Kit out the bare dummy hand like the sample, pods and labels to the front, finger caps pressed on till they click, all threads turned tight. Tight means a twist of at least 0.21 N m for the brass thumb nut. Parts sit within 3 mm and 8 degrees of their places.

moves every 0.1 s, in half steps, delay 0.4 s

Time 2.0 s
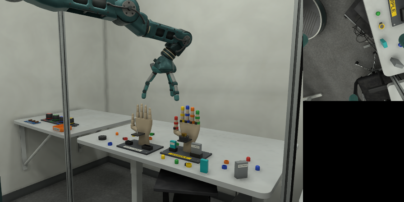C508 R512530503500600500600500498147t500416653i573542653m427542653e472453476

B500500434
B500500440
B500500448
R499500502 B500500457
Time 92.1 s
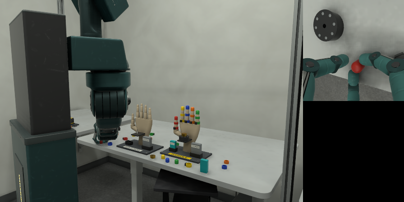C508 R420611618482588545531548418022t500481652i517510652m483510652e449568513

Rm498501501
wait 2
R500496500m497501501e500492500
R500484500m497502500e500480500
R500468500m498501500e500466500
R500454500i499500500m501500500e500458500
R500444500m502499500e500456500
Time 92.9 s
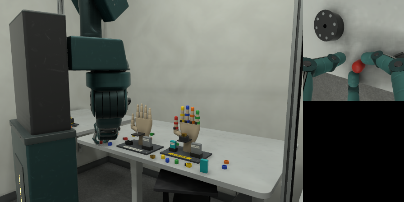C508 R420611618482587545531548418029t500477653i520511652m481511653e449568513

R500444500e500458500
R500454500e500458500
R499460498e500458500
R499456498e500456500
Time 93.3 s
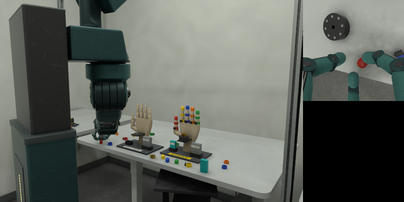C508 R420604618483588545531548418031t500477653i521512653m479512653e449562513

R500454500i499500500e500454500
R500456500e500454500
R500454500e500454500
R500454500e500454500
